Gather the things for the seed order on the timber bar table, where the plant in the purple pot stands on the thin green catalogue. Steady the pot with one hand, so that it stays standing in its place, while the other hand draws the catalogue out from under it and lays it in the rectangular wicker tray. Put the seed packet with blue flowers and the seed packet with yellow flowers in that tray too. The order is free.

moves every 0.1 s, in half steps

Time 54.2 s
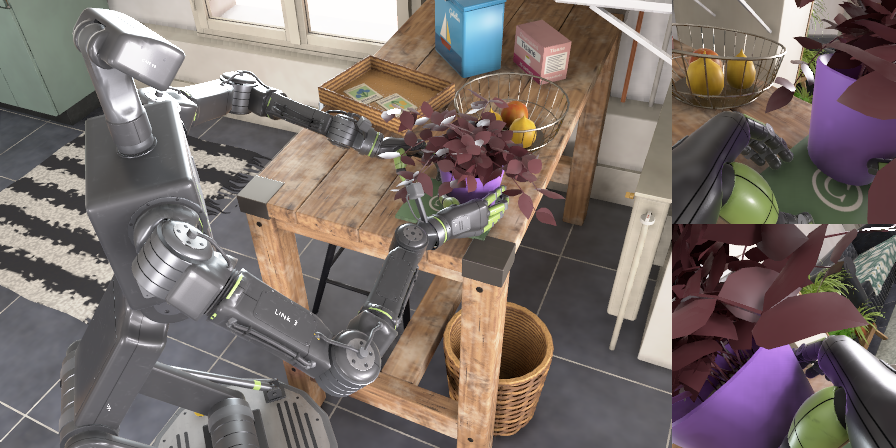C541 R550722521524524594597489478096t515484621i521609623m504609623r488604621l472603603e482715414 L530729546545564438413516453051t516493624i521427626m504426626r488413622l466383593e421695603

Lt490503500
L498506500500498500500t490504499
Rt498506501i501497501 L498510501493496496500t490504499
L496512501487494493500t490504498
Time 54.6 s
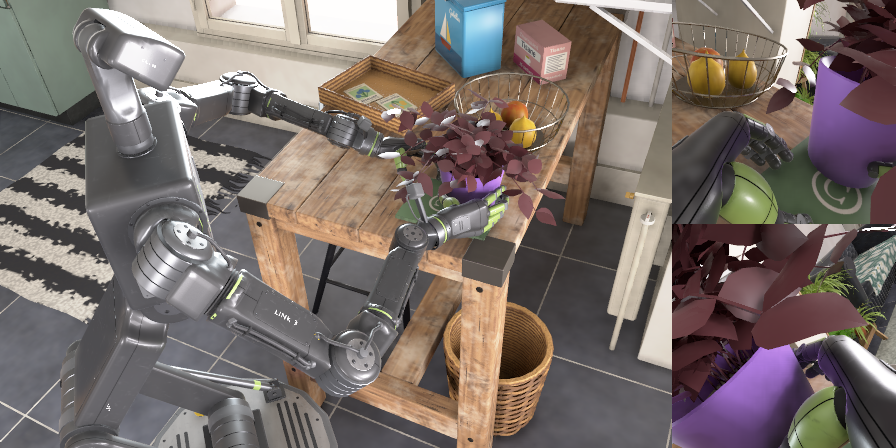C541 R550722521524524594597489478096t515484621i521608623m504609623r488604621l472603603e482715414 L530729546546563437414516452052t514493625i521427626m504426626r488413622l466383592e421696602

L493512496491496496500t492502498
L492508490t493500498
L492506484500500498500
L489506477t495503499
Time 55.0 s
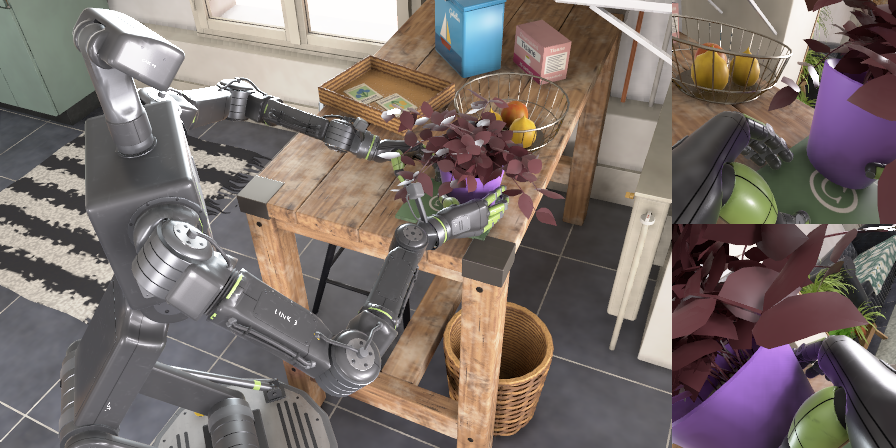C541 R550722521524524594597489478096t515485621i521609623m504609623r488604621l472603603e482715413 L529729545549558435415514449049t513490624i521427626m504426626r488413622l466383592e419700602

L486506472t496508500
L485506470t498513501r500502500
L485506468t500515500r501506500
L486506470t499515500r501509500
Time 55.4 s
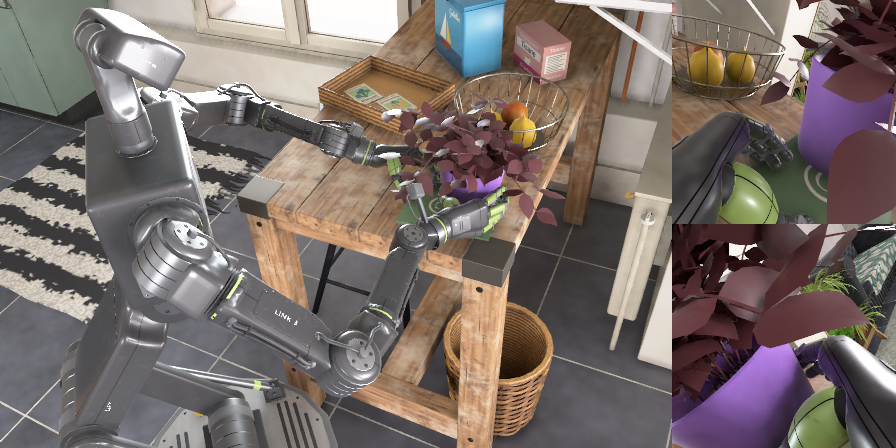C541 R550722521524524594597489478096t515485621i521609623m504609623r488604621l472603603e482715413 L527729541550558435416515449055t516497625i521427626m504426626r487409621l466383592e418702601

L490504479t497509499r502512500
Lt494501499r502512501
L496504489t491498499
Lt496498500r499497500
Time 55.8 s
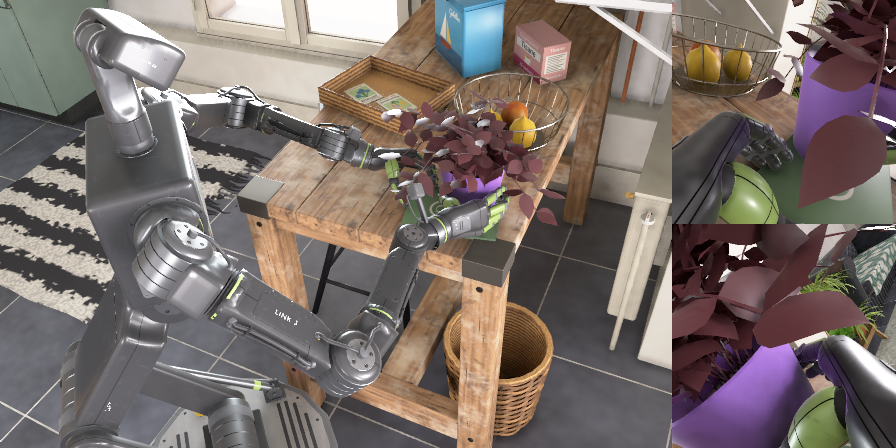C541 R550722521524524594597489478096t515485621i521609623m504609623r488604621l472603603e482715413 L526729539550558435416515449063t515504624i521427626m504426626r488415622l466383592e418703600

L499496498500500500500t494500500r498494500
L500494498t494500500r498491499
L502492499t494500499r499495499
L501494496499496498500r500501500
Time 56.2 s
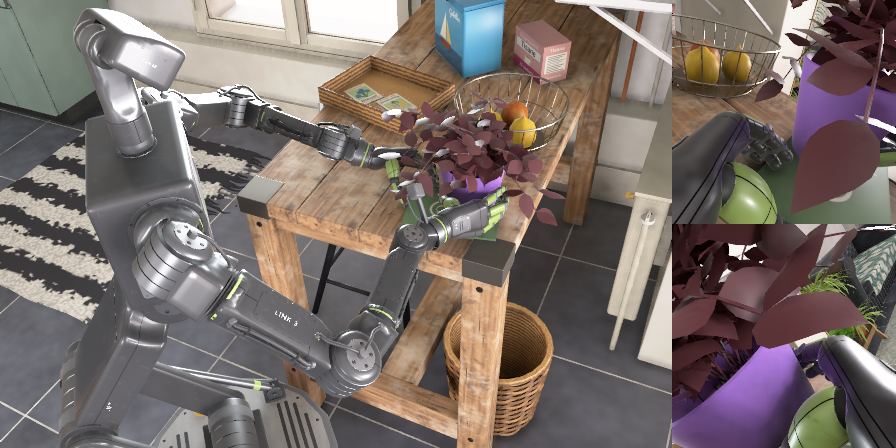C541 R550722521524524594597489478096t515485621i521609623m504609623r488604621l472603603e482715413 L526729539550558435415515449063t510504624i521427626m504426626r486409621l466383592e418703600

L501496494497492497500t500500499r501504500
L501496496499494498500t504501500
Lt508501501r501502500
Lt508501501
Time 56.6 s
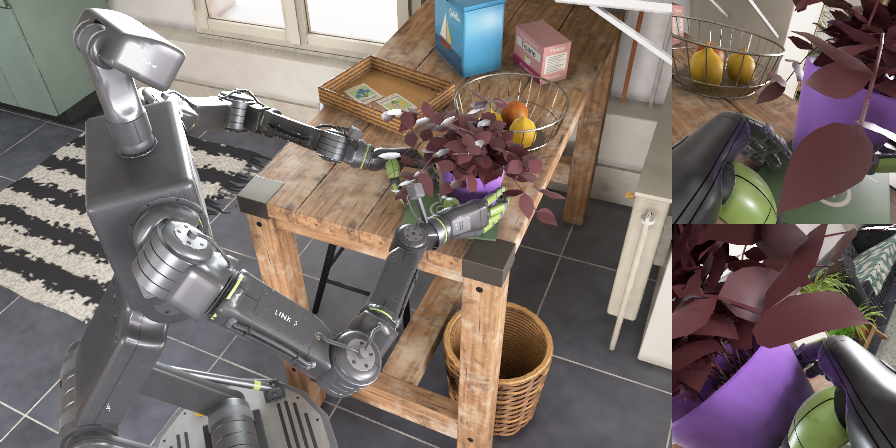C541 R550722521524524594597489478096t515485621i521609623m504609623r488604621l472603603e482715413 L526728538553557437418515445064t510505623i521427626m504426626r487412621l466383592e418705599

Lt499500500
R498498500500500500500 Lt503486501
Lt501478501
Lt502478501
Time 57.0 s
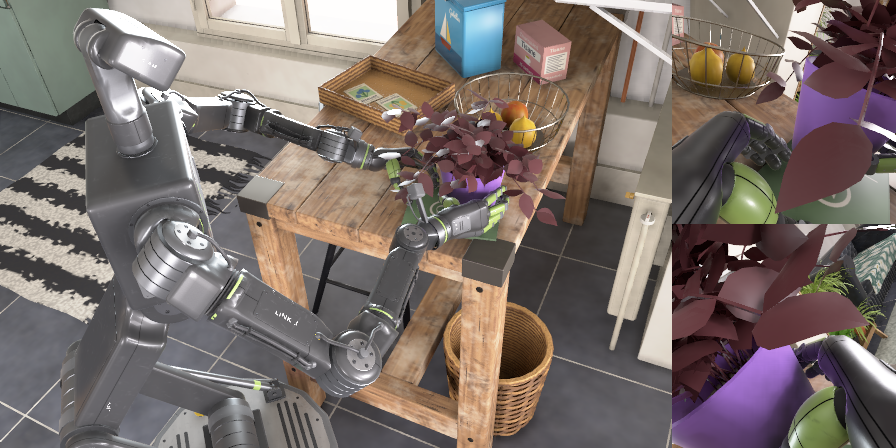C541 R550722521524524594597489478096t515485621i521609623m504609623r488604621l472603603e482715413 L527728538553556437418516445054t515495625i521427626m504426626r488412621l466383592e418706599

Lt500488500
Lt499496500
Lt499500500
hold
Rt500506502i500497501 L498498500
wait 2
R498496500 L499500496499494498500
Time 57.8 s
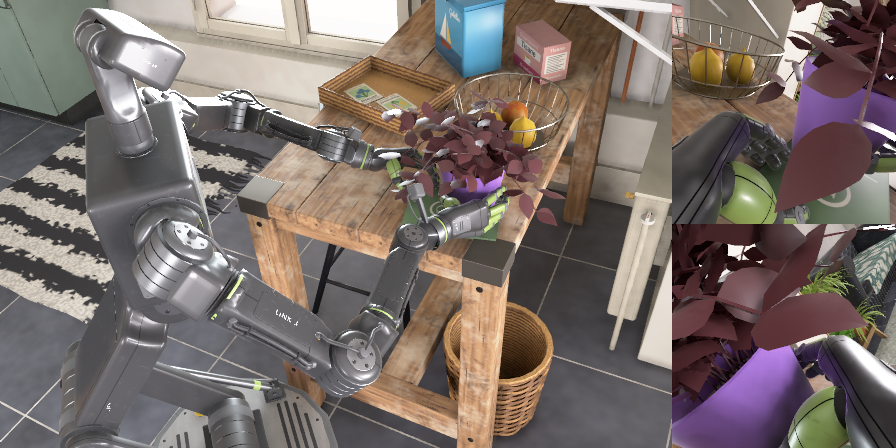C541 R550722521524524594597489478096t515485621i521609623m504609623r488604621l472603603e482715413 L527728538553556437418516445042t515483625i521427626m504426626r488412621l466383592e418706599

R498494500 L499500496497488497500
R498492500 L499502496499490498500
R498490500 L499502498
L498502500
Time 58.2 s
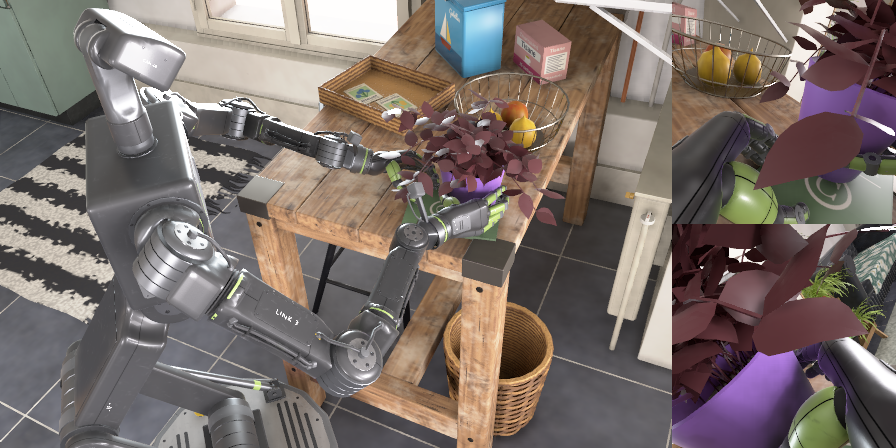C541 R550721521524524594597489478096t514485621i520609623m504609623r488604621l472603603e483715413 L527729538558555439422516440042t515483625i521427626m504426626r488412621l466383592e417710596

hold
Lt500501500
Lt500501499
Lt499502499
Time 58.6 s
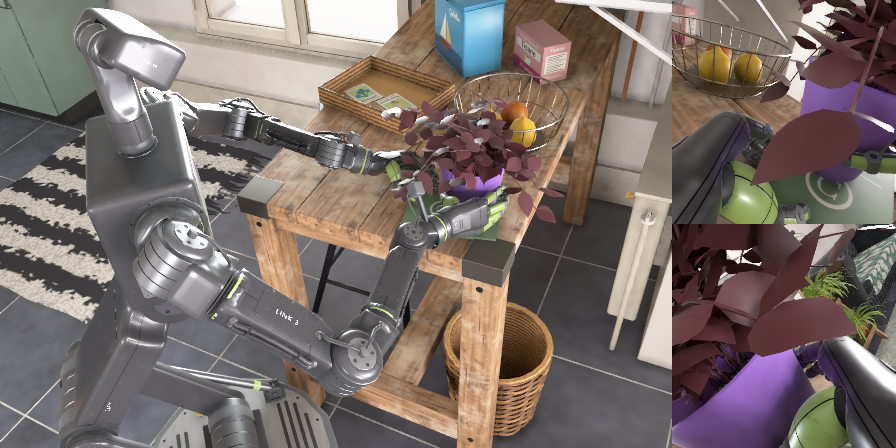C541 R550721521524524594597489478096t513485622i520609623m504609623r488604621l472603603e483715413 L527729538558555439422516440042t515484625i521427626m504426626r488412621l466383592e417710596

Lt499502499
Rt503506501 Lt499501500
L499500498t499500501
L499502498t499499501
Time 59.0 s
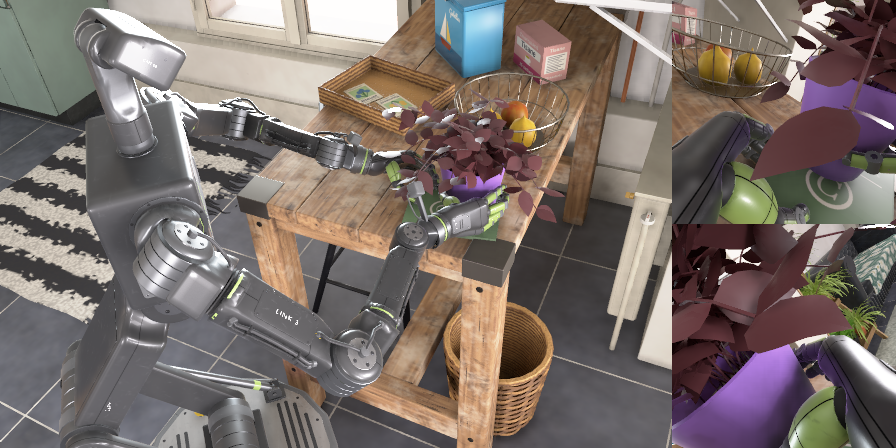C541 R550721521524524594597489478096t514485621i520609623m504609623r488604621l472603603e483715413 L527729538558555439422516440043t515485624i521427626m504426626r488412621l466383592e417710596

L497504495t499498501
L496504493500502500500
L493504488t497499500
L490504483500504500500t495501499r500502501
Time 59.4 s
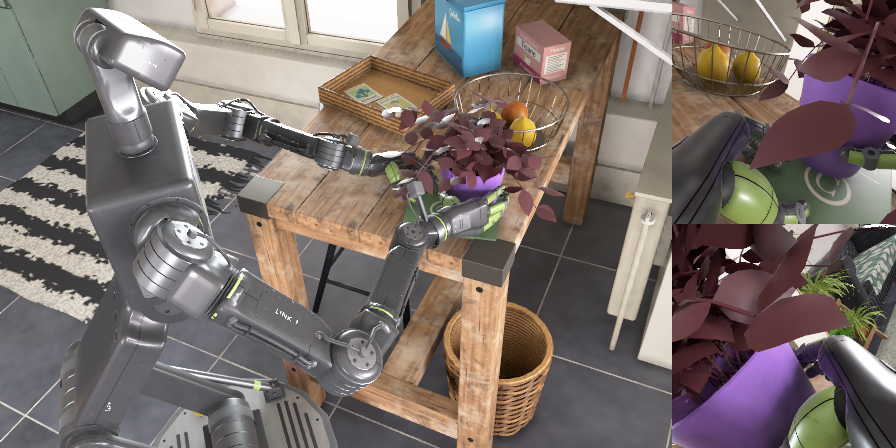C541 R550721521524524594597489478096t514486621i520610623m504609623r488604621l472603603e483715413 L526730537557554439421516441040t517481625i521427626m504425626r487411621l466383592e417710596

L487504476500506500500t494504499m500501500r500504501
L484504474502508500500t493505498m500502499r500507501
L482504471501508502500t493503498m500503499r501511501
L482506471501508502500m500501499r502513500
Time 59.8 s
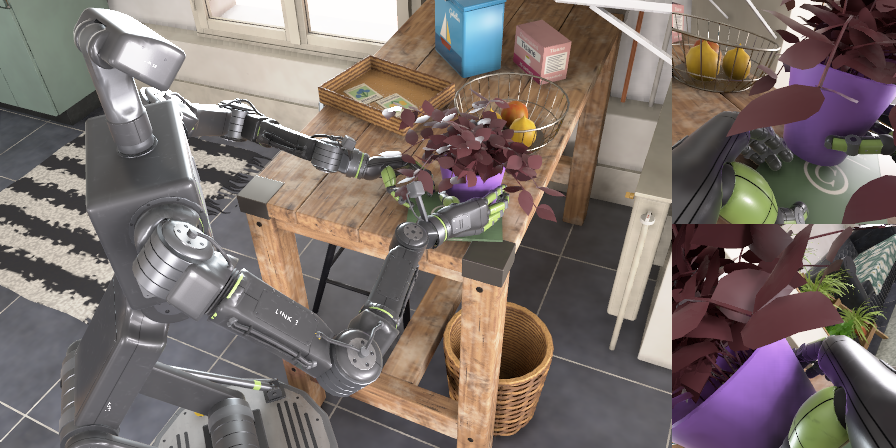C541 R550721521524524594597489478096t514486621i520610623m504609623r488604621l472603603e483715413 L523729533554555437418517445041t515483623i521427626m504428625r487411622l466383592e417710596

L484506474501508502500m500499500r502514499
L485506476500508502500
L490506483
Lt500501503r499495499
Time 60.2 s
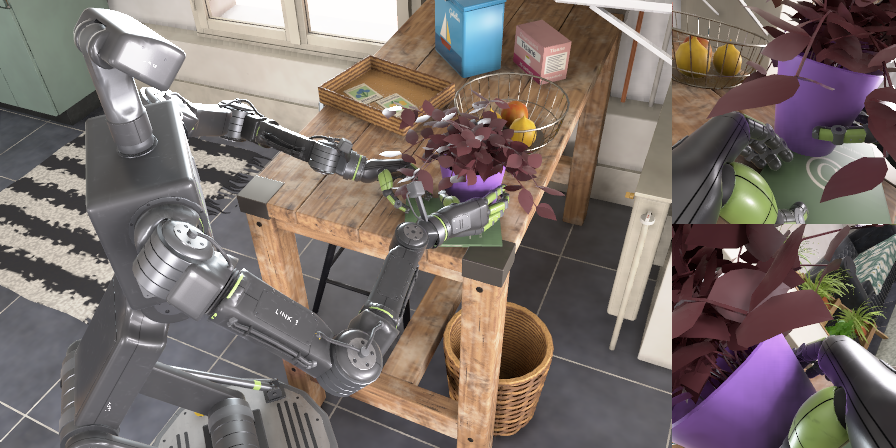C541 R550721521524524594597489478096t514486621i521610623m504609623r488604621l472603603e483715413 L522730530552555435417516447042t515483623i521427626m504426625r488416622l466383592e417710596

Lt500501504r499491499
Lt500501504r498489499
L497506495502498500500t498504502m500500501r499492500
L499504494502492500500t495507500r500501500
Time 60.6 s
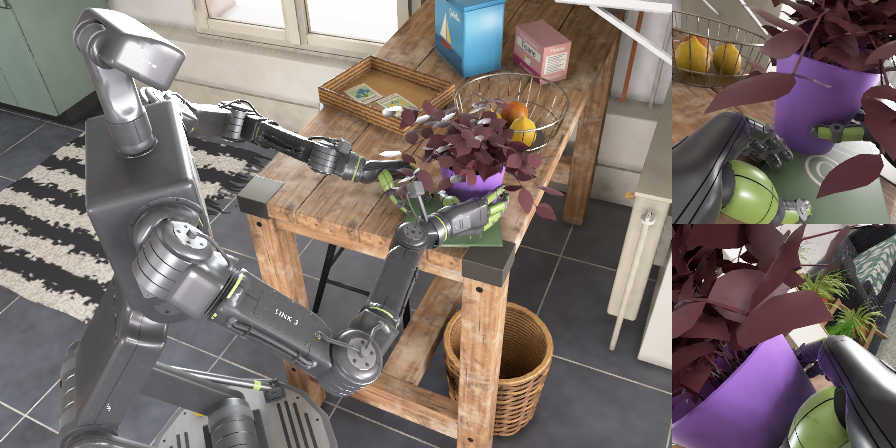C541 R550721521524524594597489478096t514486621i521610623m504609623r488604621l472603603e483715413 L521730529552556435417516447040t518482627i521427626m504426625r486405621l466383592e416711596

L502504492502484500500t492509497r501506501
L502504490504480499500t490506496m499499501
L502504490504480499500t488501496r501504500
Lt489496496m500500499r500502500
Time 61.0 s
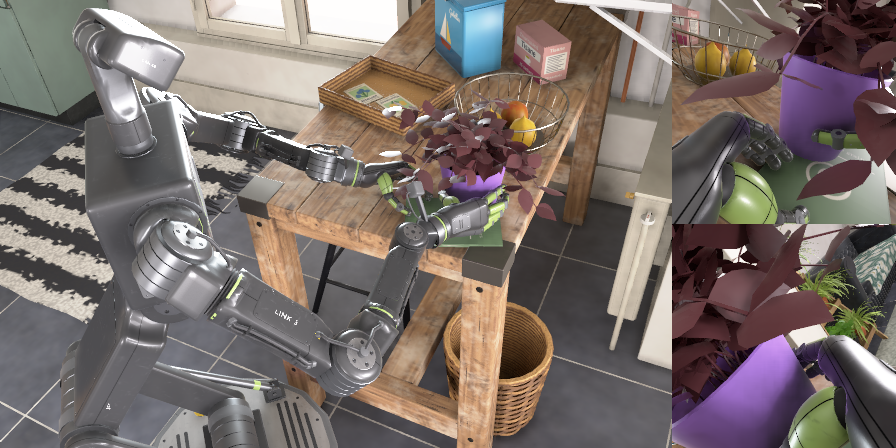C541 R550721521524524594597489478096t514486621i521610623m504609623r488604621l472603603e483715413 L522729529560556443424517437045t515486624i521427626m503426626r487412622l466383592e418716591

Lt490494497r500501500
Lt492497498
Lt493501500r500501500
Lt496500502r500502500
Lt499499503
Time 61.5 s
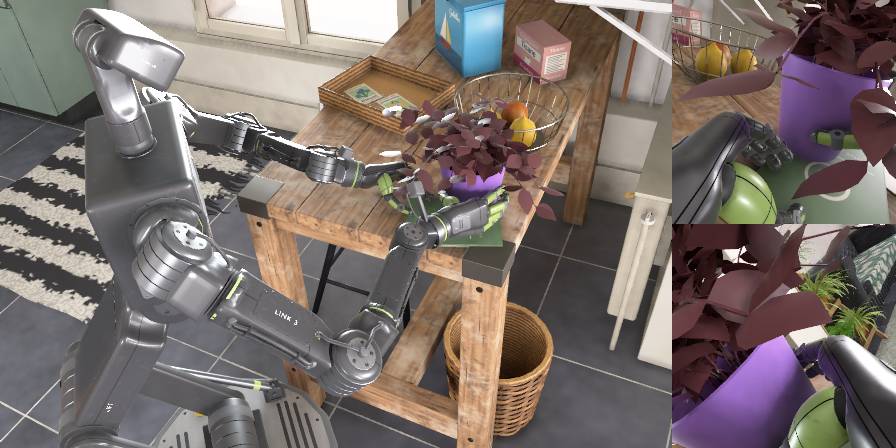C541 R550721521524524594597489478096t514486621i521610623m504609623r488604621l472603603e483715413 L522729528561556443425517436042t513483622i521427626m504426625r487412621l466383592e418716591

L500512500t501498504r501502501
L500512498t502498503r500501500
Rt503504501i500496501 L499498498500500500500t500501502r500499500
L499496498t496506501
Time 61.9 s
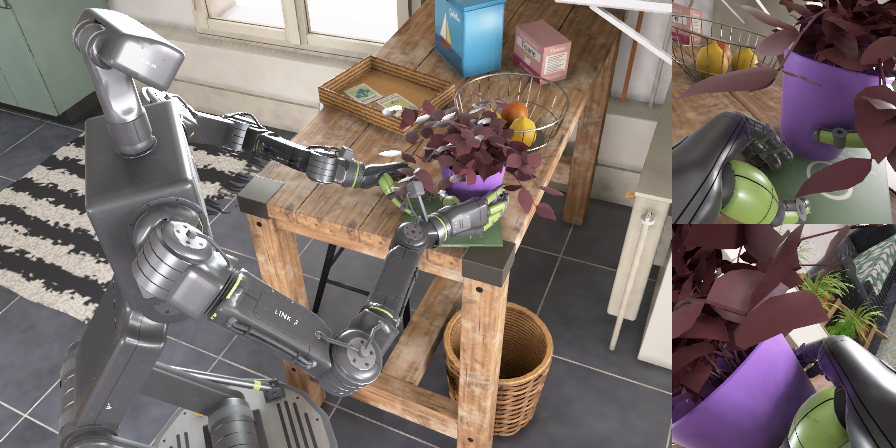C541 R550721521524524594597489478096t514486621i521610623m504609623r488604621l472603603e483715413 L522730529560556443425517436039t518480626i521427626m504426625r488413622l466383592e418716591

Lt494509499r500498500
Lt493508497r500499500
Lt492505496
Lt493500496r500501500
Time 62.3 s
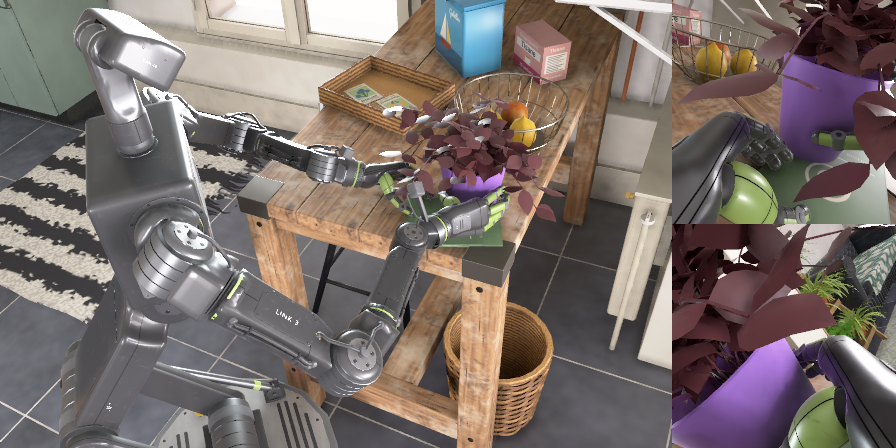C541 R550721521524524594597489478096t514485621i520609623m504609623r488604621l472603603e483715413 L523729528561556443425517436044t515486624i521427626m504426625r487412622l466383592e418716591

L496504499500498500500t494496497
L498508500500496502500
L498510500500496502500t496500500
R498498500 Lt496502501r500502500
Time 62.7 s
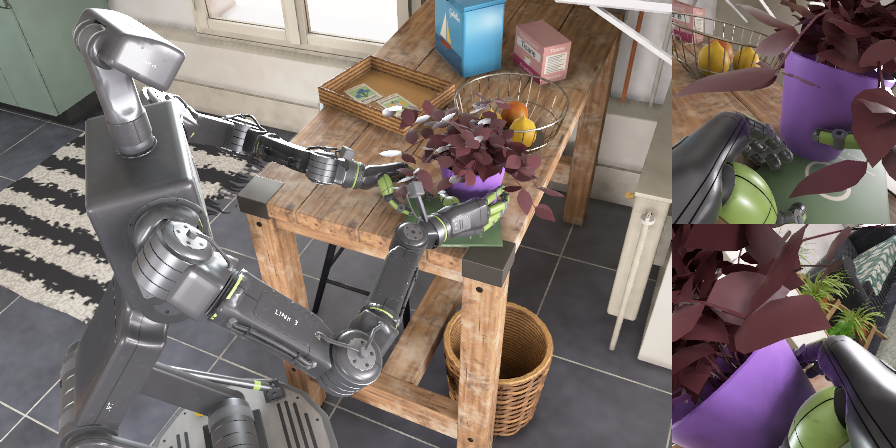C541 R550721521524524594597489478096t514485621i520609623m504609623r488604621l472603603e483715413 L522730528561556444426516435042t514483622i521427626m504426625r487412622l466383592e418717590

L497510497t497501503
L496510493501502502500t497500503r500503500
L495510486501504502500t497500503r500503500
L492512480502506500500t496503502m500501501r500504500
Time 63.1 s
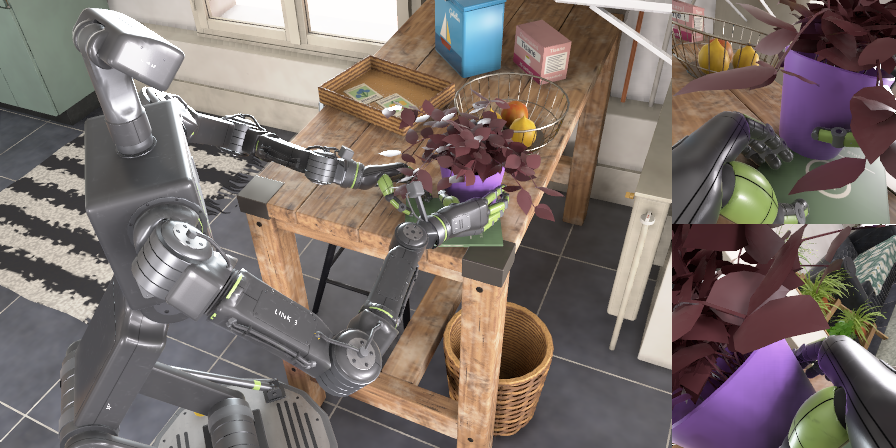C541 R550721521524524594597489478096t515485621i520609623m504609623r488604621l472603603e483715413 L522730528560556443425516436039t517480625i521427626m504425625r488412622l466383592e418717590

Rt501505501 L491512475502506500500t494508501r499505500
L490512471500508502500t491513499m499502501r500507500
L489512469499510504500t489514498m499503501r500509500
L486512470499510504500t488507497m499503500r501511500
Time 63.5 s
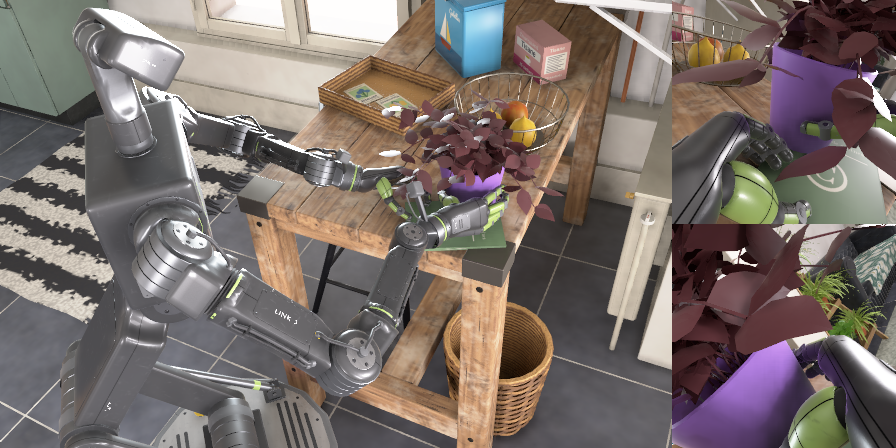C541 R550721521524524594597489478096t514485621i520609623m504609623r488604621l472603603e483715413 L521730525559556441423517438041t517482626i521427626m504426626r487411621l466383592e418718589

L489514477t487502497m499503499r502512500
R500498500
hold
Lt498499501m500498499r503504500
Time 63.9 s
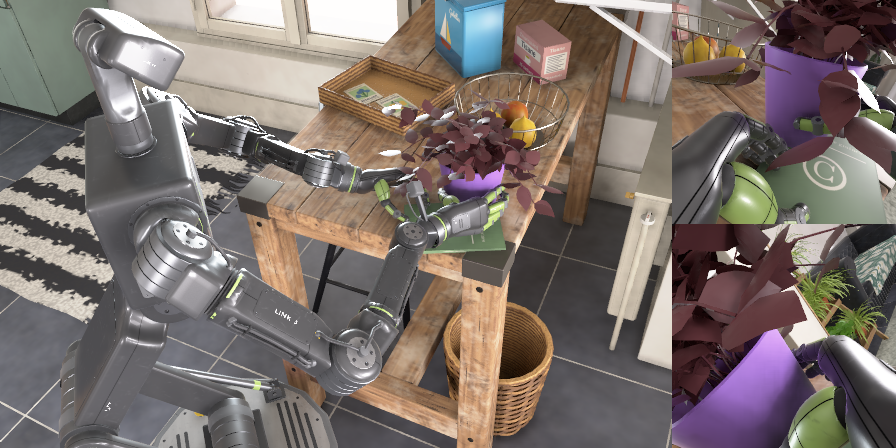C541 R550721521524524594597489478096t514485621i521609623m504609623r488604621l472603603e483715413 L520730523558556441422517440042t516484624i521427626m504427626r486410621l466383592e418718589

Lt497499502m501497499r504507500
Lt497498502m501496499r505509500
R499496498 Lt494500501r504512500
R499494498 Lt489502500m499499501r503513500
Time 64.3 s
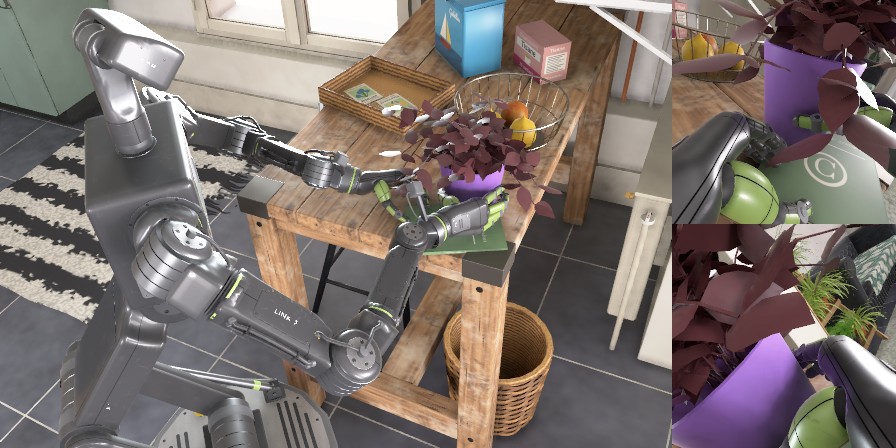C541 R550721521524524594597489478096t514485621i521609623m504609623r488604621l472603603e483715413 L519730522557556440421516440041t519482626i521427626m505424624r489409621l466383592e418718589

R500492498 Lt485504498m498501502r501513500
hold
R499494496 L496510489501504502500t494502498m499501501r498503500
Lt493502497m499501501r498504500
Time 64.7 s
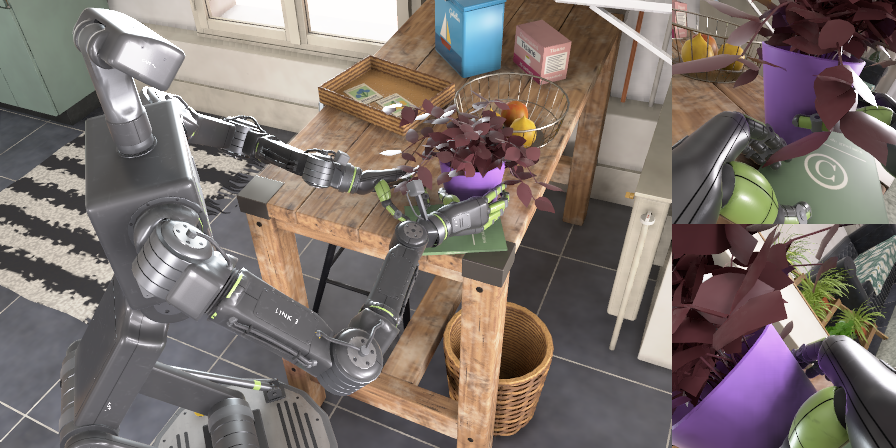C541 R550720521524524594597489478096t513485621i520609623m504609623r488604621l472603603e483714413 L520730522557556440421516440042t517484625i521427626m504426625r488411622l466383592e419718589

Lt492501497r498506500
Lt491501498r499508500
Lt490503500m499502500r500510500e507490506
Lt490501501r501512500e516470518
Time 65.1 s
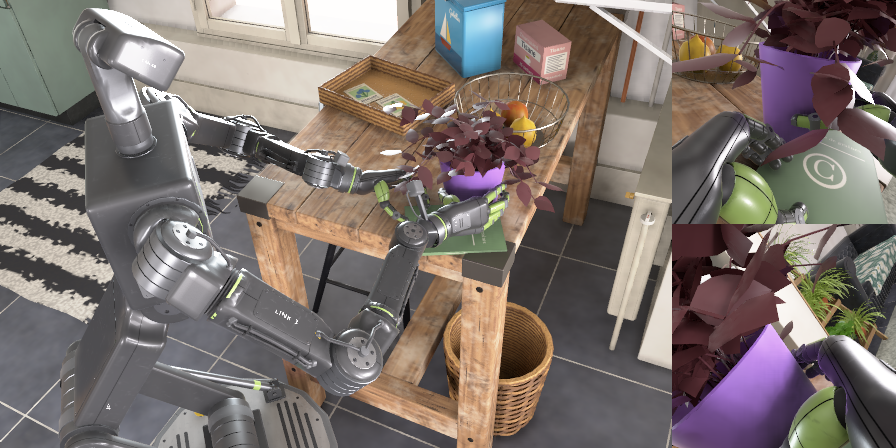C541 R550720521524524594597489478096t513485621i520608623m504609623r488604621l472603603e483714413 L520730522557556440421517441042t515484622i521427626m504426626r486411621l466383592e419717590

Le523458524
Rt503505502 Lt500501502m501500499r502502500e526456521
Lt500501502m501499499r503503500e525456516
Lm502498498r504504500e525456514
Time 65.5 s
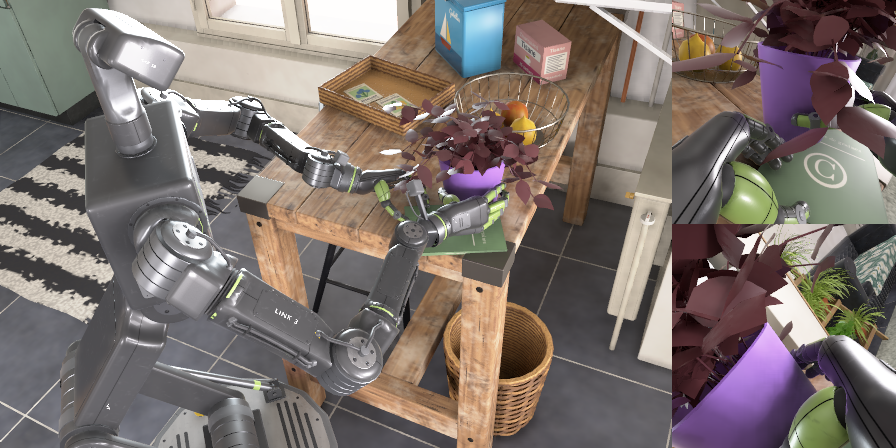C541 R550720521524524594597489478096t514484621i520607623m504609623r488604621l472603603e483714413 L519730522556556439421516441041t517482625i521427626m505426625r488410621l466383592e424707595

Rt503507502 Lt496503501m500499499r503507500e528454511
Lt492506500r502509500e529456509
Lt488506499m497500502r500511500e522470503
Rt502505501
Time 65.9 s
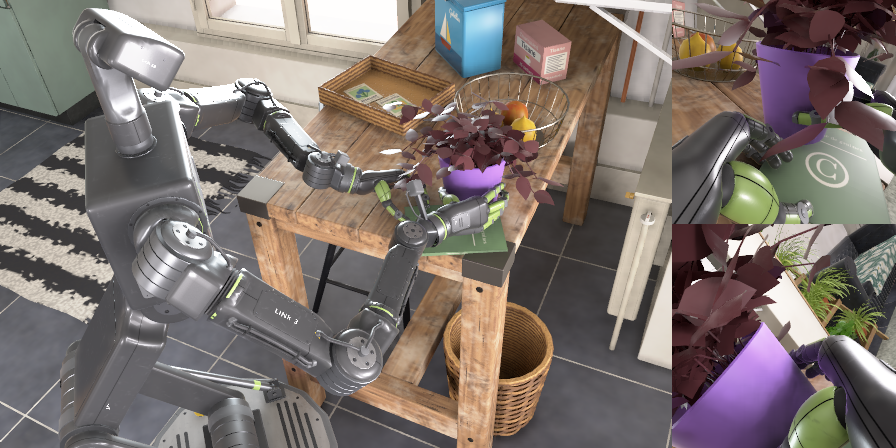C541 R550720521524524594597489478096t515486622i521607624m504609623r488604621l472603603e483714413 L520730522556556440421516441042t519483625i521427626m505426624r489412621l466383592e429697597

hold
Lt493504500m500499502r499501500
Lt491504499m500498502r498500500
Lm500497503
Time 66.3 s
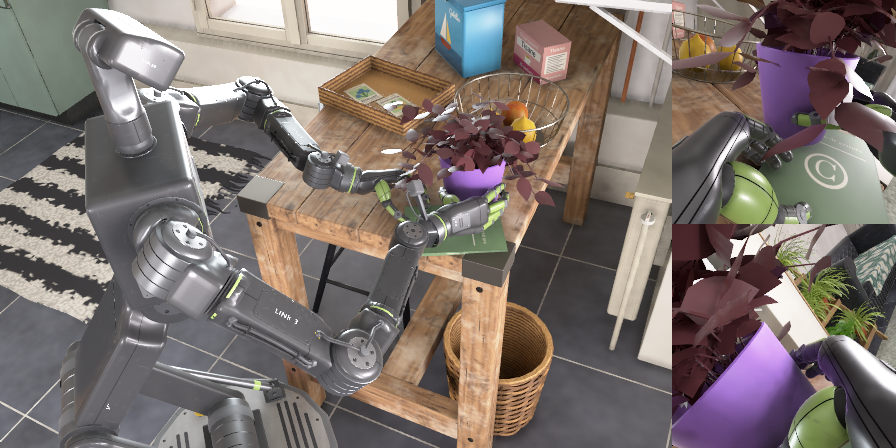C541 R550720521524524594597489478096t515486622i520607623m504609623r488604621l472603603e483714413 L520730522556556440421516441042t517484625i521427626m504426626r487412622l466383592e430697597

L498512491502496500500t489504499m500497502
L500512490502490500500t489505499m500498501r500503500
L500510490502492500500t488504500m500499499r501504500
L498510489504496499500t496505501m500502498r502502500
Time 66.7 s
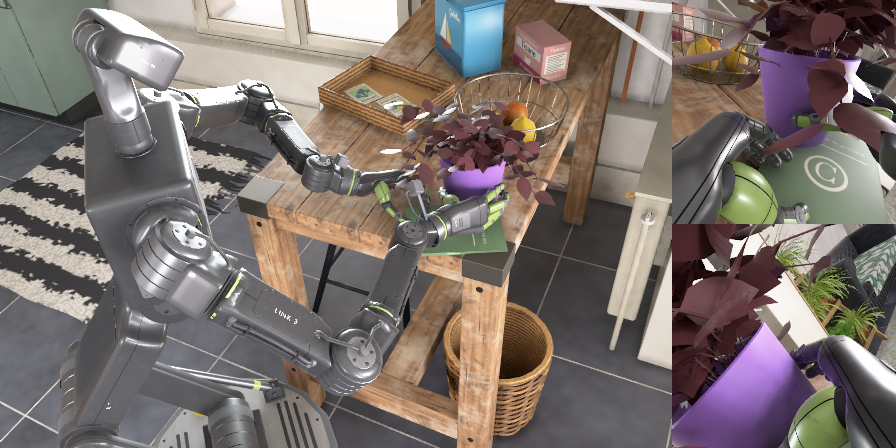C541 R550720521524524594597489478096t515487622i520607623m504609623r488604621l472603603e483714413 L520730521560556443424517437043t516484625i521427626m504424627r486412621l466383592e431699596

L495510486504500499500t496505501r503502500
L494512480504504499500r504503500
R499500498 L492510473502508499500t494506500r503505500
R499502498 L486508470502512500500t491506500r502506500
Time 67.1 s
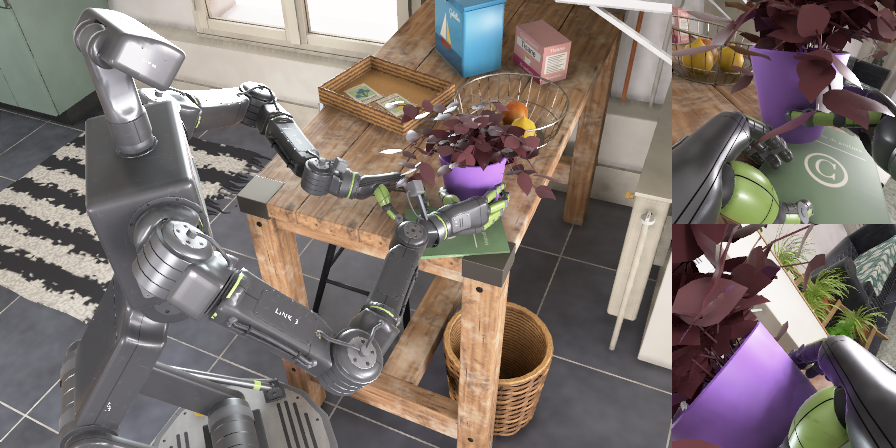C541 R550720521524524594597489478096t515487622i520607624m504609623r488604621l472603603e483714413 L519730519559557442423519440042t519483626i521427626m504426625r489411621l466383592e431699595

L485506470502514500500t487505500r502508500
R498498500 L489508479502512500500
L489508485t491505500r496500500
Rt500504501 Lt489505500r495501500e504496499
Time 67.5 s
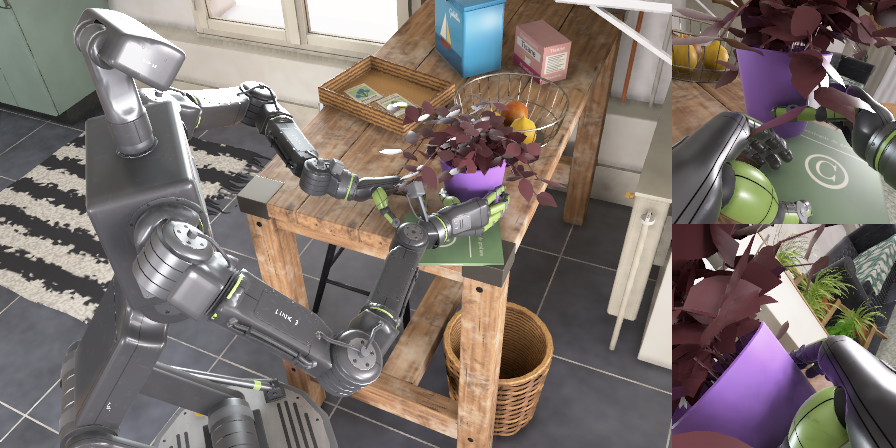C541 R550721521524524594597489478096t515487622i520607624m504609623r488604621l472603603e483715413 L517730515555557439419519444041t518482626i521427626m504426625r488412621l466383592e431699595

Lt488505499r494501500
Lt487506499r496502500
R499498498 L497510495501502502500t486506499r500503501
L497512497501506502500r504504501
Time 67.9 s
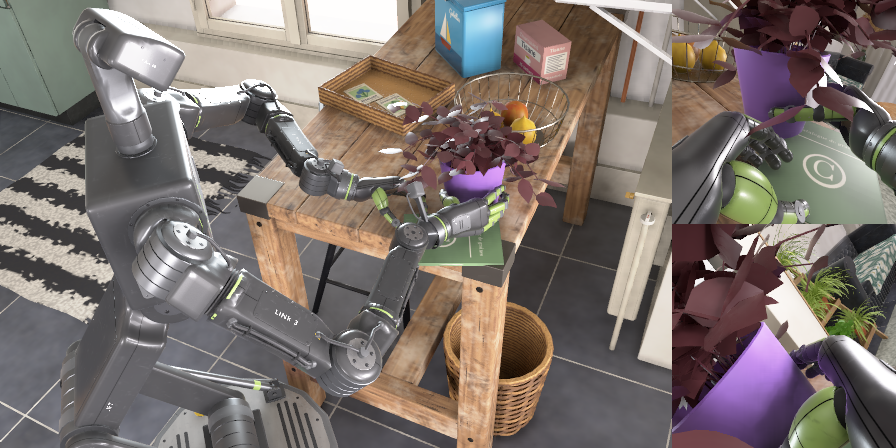C541 R550721521524524594597489478096t513487622i520607624m504609623r488604621l472603603e483715413 L517729515554557438418519445040t516481626i521427626m504426625r484412622l466383592e432698595

L497512497501510502500r507505501
Lr507507500
L495512497502502500500t487506499r506508499
R498496500
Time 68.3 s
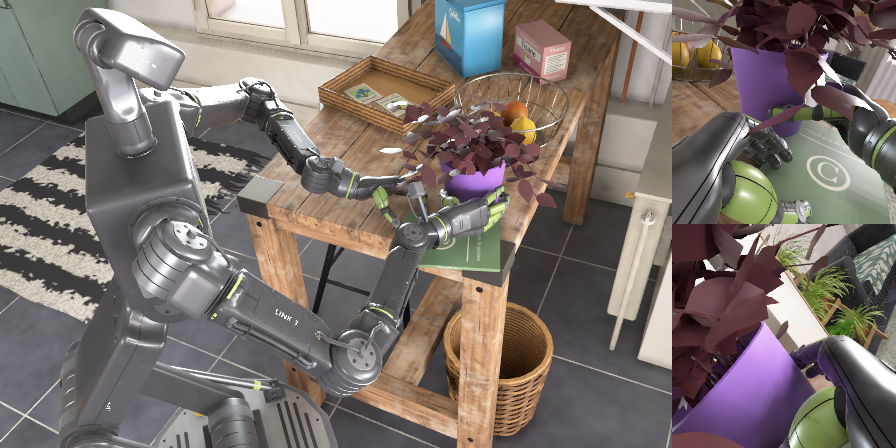C541 R550721521524524594597489478096t513487622i520607624m504609623r488604621l472603603e482715413 L518730515553556436417518448041t517482626i521427626m504426625r491413622l466383592e432697596

Lr501507499
R498498500 L498498500500500500500r497505499
Lr494504499
hold
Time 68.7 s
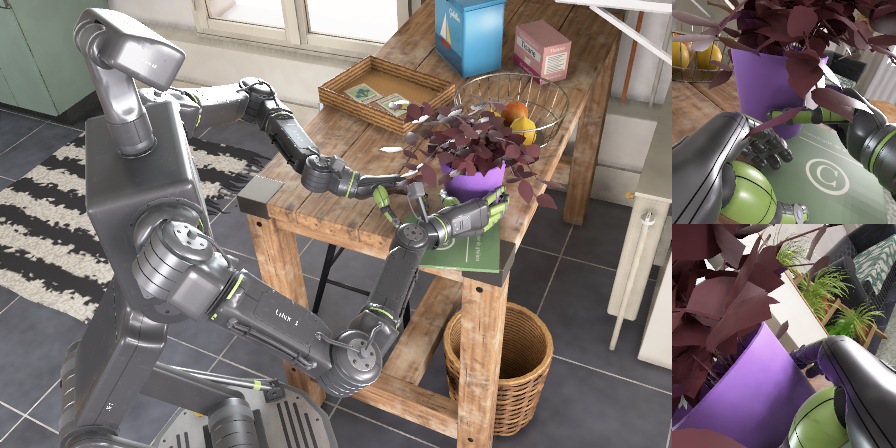C541 R550721521524524594597489478096t514487622i520607624m504609623r488604621l472603603e482715413 L518729515553556436417518447042t513484626i521427626m504426625r487417621l466383592e431697596

Lt501505500r497492501
Lt503505500r499491501
R498496500 Lt505506500r502490501
L497504497500504502500t504505500r502498500
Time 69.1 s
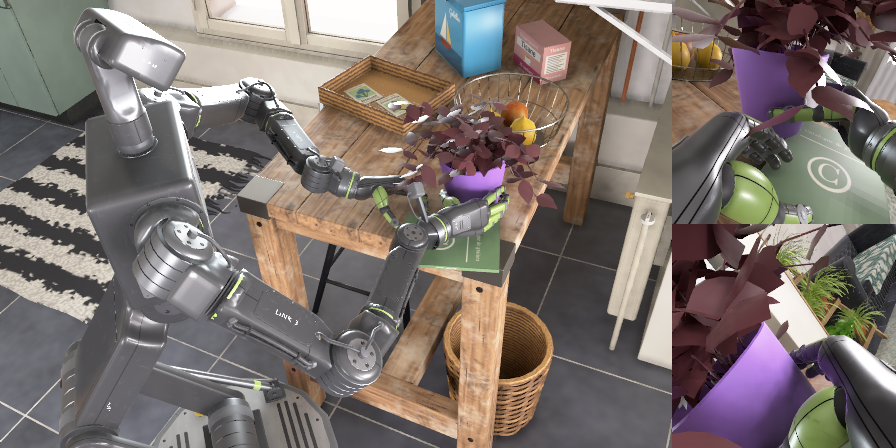C541 R550721521524524594597489478096t514487622i520607624m504609623r488604621l472603603e482715413 L518730515552556436417518448046t518487627i521427626m504426625r487408622l466383592e431697596

L499502496498506501500t500503500r502503500
Lt496503500r500505500
Lt494501500
Lt494501500r500504500
L499496496t494501499r500505500
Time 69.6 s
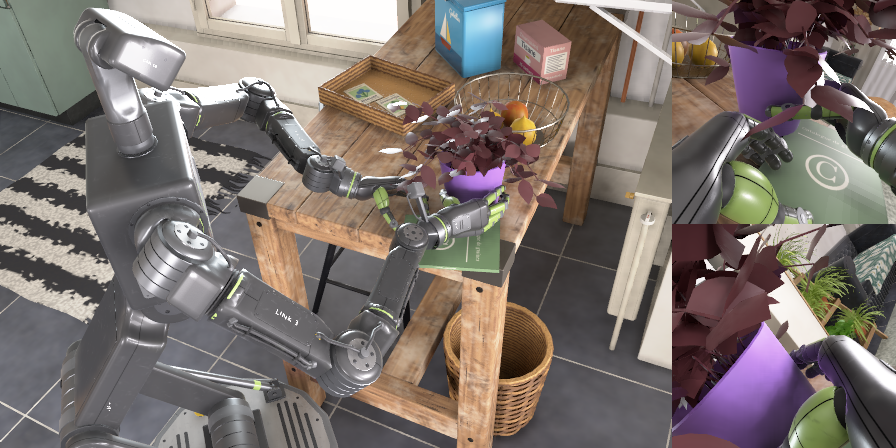C541 R550721521524524594597489478096t514487622i520607624m504609623r488604621l472603603e482715413 L518730515550556434415517449049t515490627i521427626m504426625r487411622l466383592e431697596

L498496491t493502499r501506500
L499498487t493503499r501506500
L499498487t495503499
L500498490t498503499r501502499
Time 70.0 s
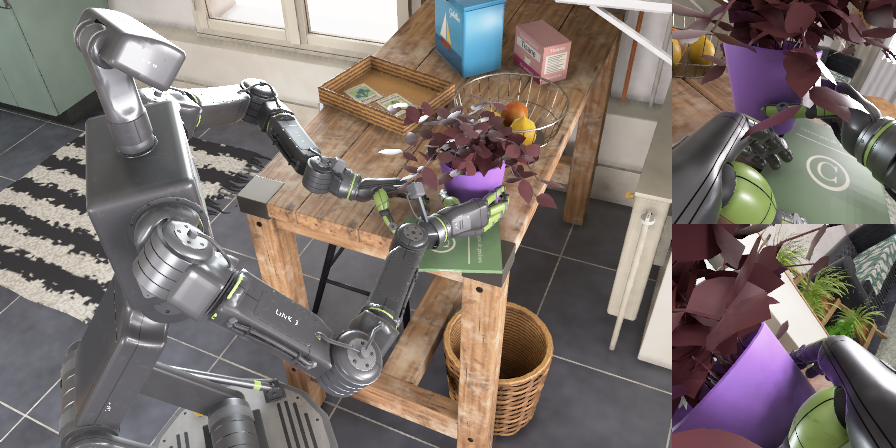C541 R550721521524524594597489478096t514487622i520607624m504609623r488604621l472603603e482715413 L518730513550556434415517449052t509494626i521427626m504426625r488417622l466383592e432698595

L499498494t502504500r501497499
Lt505505500r500493500
Lt508506500
Lt501503499r499498501
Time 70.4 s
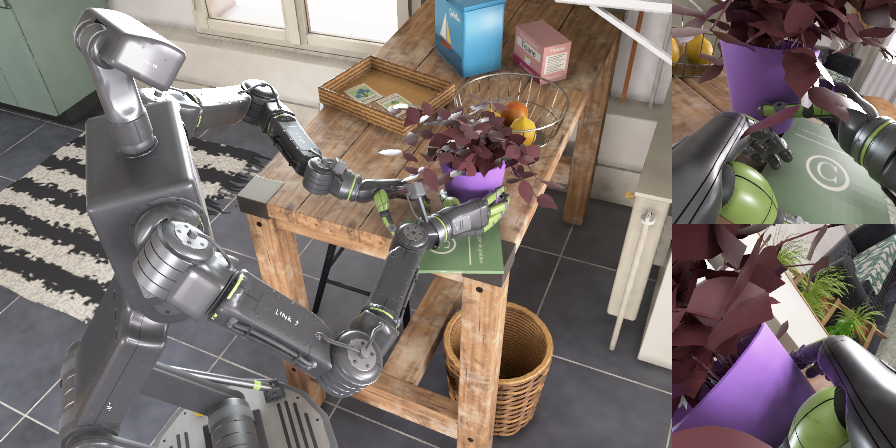C541 R550721521524524594597489478096t514487622i520607624m504609623r488604621l472603603e482715413 L518730512550556434415517449057t513499625i521427626m504426625r488411621l466383592e433698595

Lt497501499
Lt495500499
Lt497500500r500501500
hold
Lt499500500
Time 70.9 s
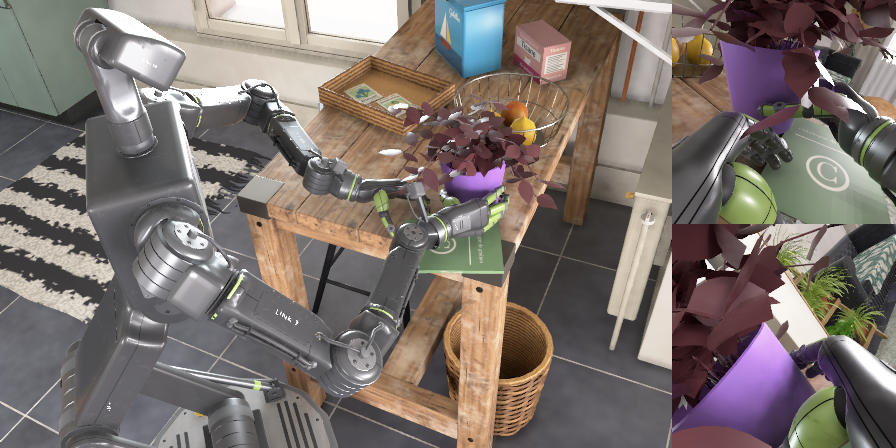C541 R550721521524524594597489478096t514487622i520607624m504609623r488604621l472603603e482715413 L518730512550556434415517449058t510500625i521427626m504426625r488412622l466383592e433698595

hold
hold
R498498501 L474494512
R499498504 L453490526
R499496506 L439486533
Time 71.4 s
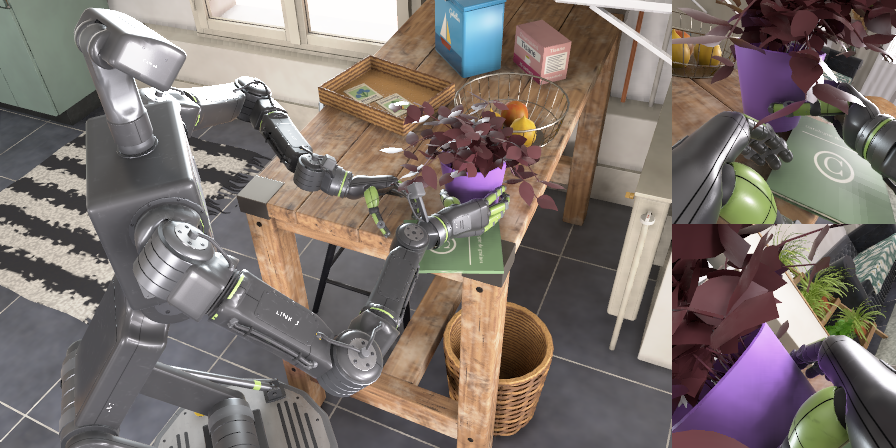C541 R550721521524524594597489478096t514487622i520607624m504609623r488604621l472603603e482715413 L511728516550556434415517449058t509500624i521427626m504426625r488412622l466383592e428697598

R498496508 L435486532e446482537
R498498508 L433484530e447478535
R499500506 L436478526e445478532
R500502502 L439478523e447478526
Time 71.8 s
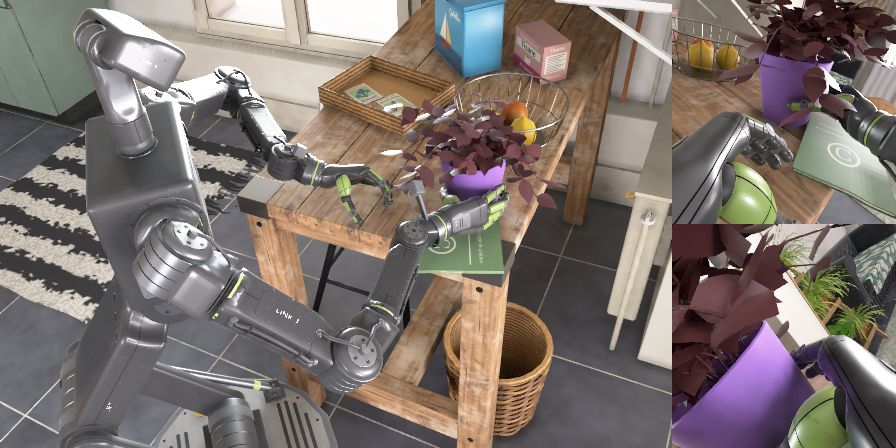C541 R550722523524524594597489478096t515488622i520607623m504609623r488604621l472603603e483715415 L497725523551556434416517449058t509500624i521427626m504426625r488412622l466383592e416693606

R499502498 L448478519
R497504493 L469486509
R496504489 L489494502
R497500487
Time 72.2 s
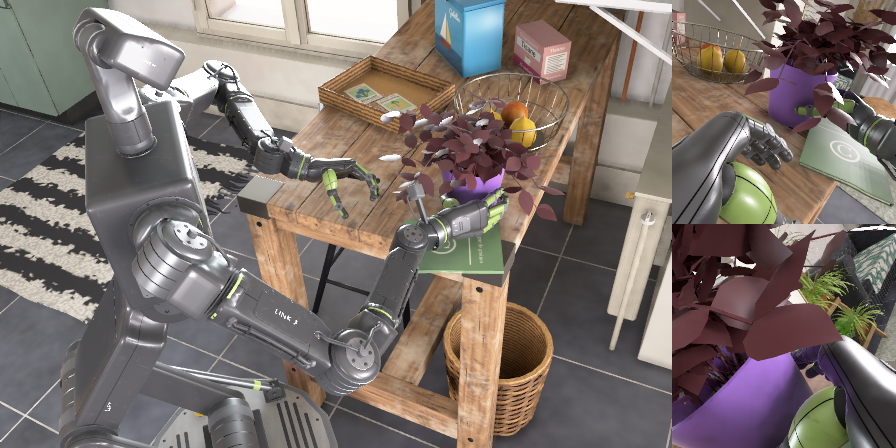C541 R550723522524524594597489478096t515488622i519607624m504609623r488604621l472603603e482716414 L492723525551556434415517449058t509500624i521427626m504426625r488412622l466383592e409690609

R497498485
R497498487t499502500i502498501
R496498489t499505502i502494502m500492502r500495500l500496502
Rt501506503i501491502r500492500l501493503
